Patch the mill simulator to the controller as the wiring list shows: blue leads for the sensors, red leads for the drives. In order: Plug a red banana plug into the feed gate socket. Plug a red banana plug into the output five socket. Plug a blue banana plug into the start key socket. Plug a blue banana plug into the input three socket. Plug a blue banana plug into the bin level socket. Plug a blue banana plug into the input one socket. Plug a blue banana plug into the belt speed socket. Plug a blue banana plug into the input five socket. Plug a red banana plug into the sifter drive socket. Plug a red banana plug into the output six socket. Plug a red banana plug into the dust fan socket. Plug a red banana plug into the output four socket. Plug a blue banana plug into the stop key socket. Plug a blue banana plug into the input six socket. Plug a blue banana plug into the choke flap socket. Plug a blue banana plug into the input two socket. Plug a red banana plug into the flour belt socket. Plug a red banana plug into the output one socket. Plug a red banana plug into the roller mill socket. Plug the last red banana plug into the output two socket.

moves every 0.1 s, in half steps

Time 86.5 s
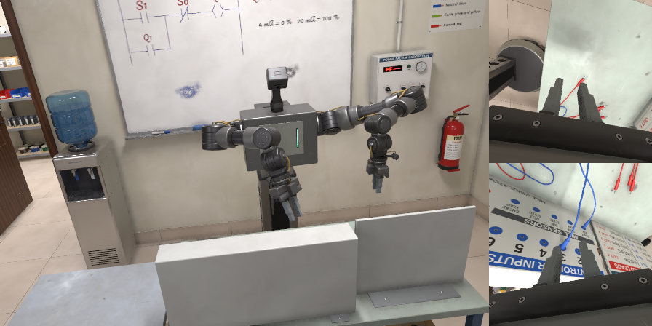C523 R529664522529592474566500575028e463603577 L627687598500600500508500400025e673600633

R423506547513404515500e451472514
R421526548511404515500e467472512
R423532547507404517500
R424538545505404516500
R429540542502404516500
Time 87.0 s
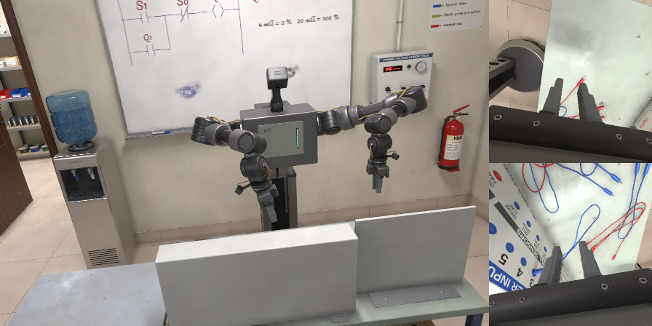C523 R510671533525597503491499600028e455597580 L627687598500600500508500400025e673600633

R429542539499404513500
R430544536498404511500
R429546532499404508500
R430548529498404507500
R432550525498404504500
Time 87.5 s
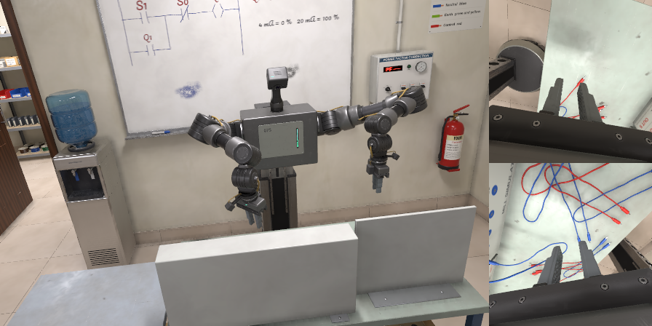C523 R493682541509598515422497562028e453595581 L627687598500600500508500400025e673600633

R432552522501404502500e488514497
R433552517504404502500e490526493
R431554511506404501500e495530489
R431556503507404502500e505528489
R431558493510404503500e513532488
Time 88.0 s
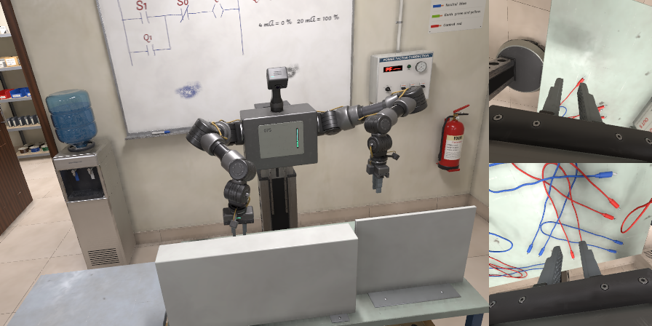C523 R476696544492598520401495486028e451600579 L627687598500600500508500400025e673600633

R435558483511404505500e525540484
R439556468509406506500e534542482
R443556452509406509500e543552481
R446556440508404511500e541564482
R453556428507404512500e537576483
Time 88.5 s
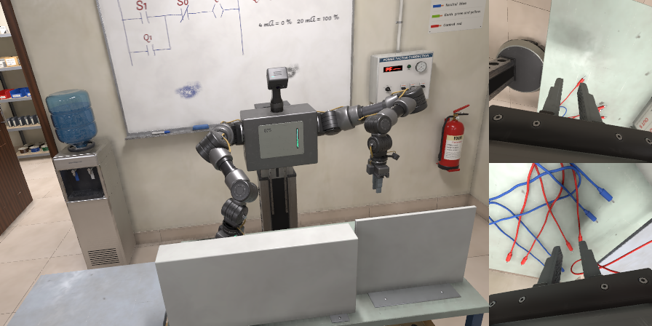C523 R462710533471595514442494418028e460612575 L627687598500600500508500400025e673600633

R459556421504406512500e525578487
R465554412500408510500e513576491
R470554415499420508500e507576492
R475552432498444504500e505574496
R480544453498468501500e509564499
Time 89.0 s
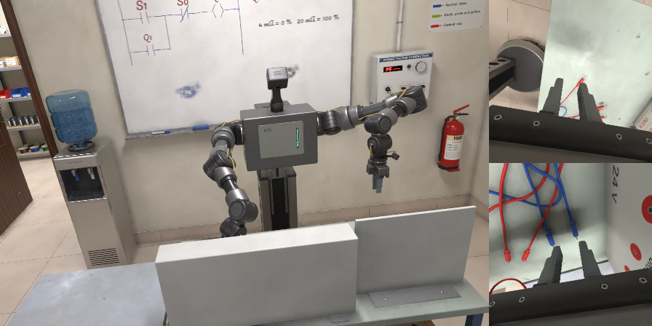C523 R454723515463593494502494400028e464631573 L627687598500600500508500400025e673600633

R490526475
R499510491498496501500
hold
hold
hold
